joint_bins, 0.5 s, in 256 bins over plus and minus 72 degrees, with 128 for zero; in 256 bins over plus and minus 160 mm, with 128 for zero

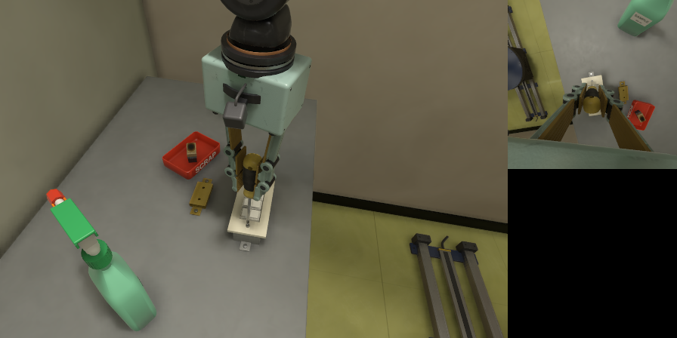R joints 12 55 77 0 48 96, 948 -197 213, 0 0 -100, 95 -31 0, 31. Torso joints 205. Base. Camera 904 151 631, 8 -67 -74, -98 -17 5

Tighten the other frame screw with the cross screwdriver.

128 127 129 127 129 55 0 128 128 128 128
